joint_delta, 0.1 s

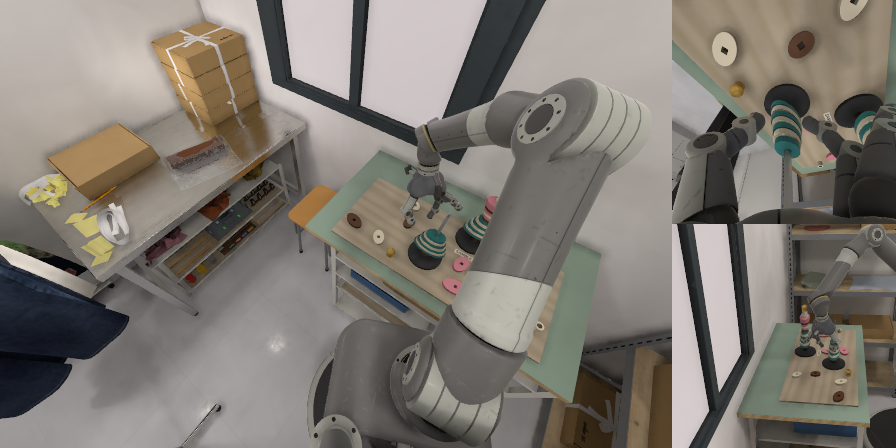R joints 17 41 26 98 -48 74 59, 565 -17 158, -23 -16 -96, 55 -84 0, 50, tips 0 -38 176, 30 122 160, 0 36 178, -30 124 157. Torso joints 851. Base. Camera 10 170 868, 55 11 -83, 19 -98 0

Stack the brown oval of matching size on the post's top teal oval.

R525521500496576371677499t500500500i500504497m500500500r500500500 B500500500
